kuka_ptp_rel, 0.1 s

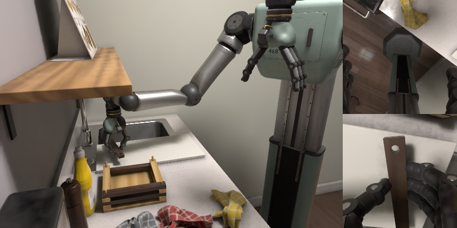R joints 29 18 7 68 53 -104 -52, 567 -490 983, 1 -1 -100, 96 -27 1, 18, tips 0 -20 145, 23 16 146, 0 15 147, -23 15 147. L joints 133 23 -104 120 -73 36 -82, 406 63 1327, 0 0 -100, 0 -100 0, 126, tips 0 76 145, 23 -74 147, 0 -74 147, -23 -74 147. Torso joints 939. Base. Camera 1057 343 1465, -66 -67 -33, -71 70 -1

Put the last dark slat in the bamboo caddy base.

R: PTP_REL {A1 -1.25, A2 0.11, A3 -0.19, A4 2.33, A5 -1.26, A6 -0.89, A7 -2.00}
R: GRIP(2.8)
